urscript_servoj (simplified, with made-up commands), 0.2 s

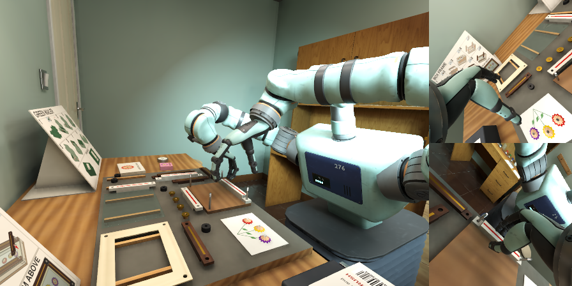R joints 125 66 -93 101 -84 127 15, 456 -176 889, -1 1 -100, -100 1 1, 25, tips 12 20 104, 17 58 105, 3 59 105. L joints 144 57 -92 107 -119 93 -127, 556 49 989, 0 0 -100, -100 0 0, 81, tips 13 10 103, 18 -89 104, 3 -90 105. Torso joints 84. Base. Camera 789 410 1131, -44 -88 -19, -90 44 5
right: servoj([2.1747, 1.1549, -1.6155, 1.7616, -1.4606, 2.2142, 0.2652])
right: rq_move(175)
right: set_thumb([0.012, 0.020, 0.104])
right: set_index([0.017, 0.058, 0.105])
right: set_middle([0.003, 0.059, 0.105])
left: servoj([2.5182, 1.0010, -1.5980, 1.8712, -2.0839, 1.6282, -2.2090])
left: rq_move(0)
left: set_thumb([0.013, 0.010, 0.103])
left: set_index([0.018, -0.089, 0.104])
left: set_middle([0.003, -0.090, 0.105])
set_torso([0.084])
set_base([0.000, 0.000, 0.0000])

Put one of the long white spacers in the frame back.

right: servoj([2.2676, 1.1670, -1.7240, 1.6012, -1.5817, 2.4147, -0.0192])
right: rq_move(172)
right: set_thumb([0.012, 0.021, 0.104])
right: set_middle([0.003, 0.058, 0.105])
set_base([0.000, 0.000, -0.0002])
